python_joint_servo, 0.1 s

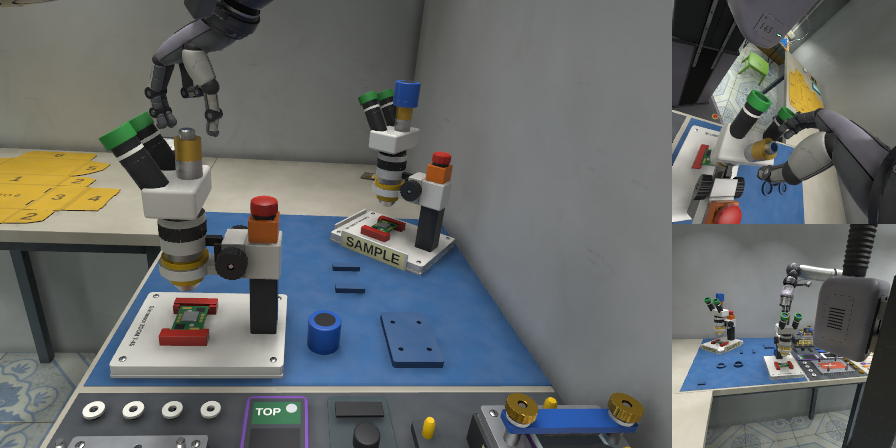R joints 124 66 68 116 -41 -78 -70, 362 -129 301, 2 -1 -100, -40 91 -1, 54, tips 12 6 105, 20 73 105, 5 73 105, -8 34 55. Torso joints 820. Base. Camera 166 -613 413, 60 68 -42, 77 -64 7
arm.servo_j([2.161, 1.158, 1.186, 2.018, -0.718, -1.362, -1.221])
arm.gripper.move(0.054)
arm.move_thumb(0.012, 0.006, 0.105)
arm.move_index(0.020, 0.073, 0.105)
arm.move_middle(0.005, 0.073, 0.105)
arm.move_ring(-0.008, 0.034, 0.055)
torso.move(0.820)
base.move(0.000, 0.000, 0.000)

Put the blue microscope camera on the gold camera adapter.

arm.servo_j([2.149, 1.077, 1.183, 1.890, -0.697, -1.343, -1.205])
arm.gripper.move(0.059)
arm.move_thumb(0.012, 0.003, 0.104)
arm.move_index(0.020, 0.075, 0.105)
arm.move_middle(0.005, 0.075, 0.105)
arm.move_ring(-0.008, 0.034, 0.056)
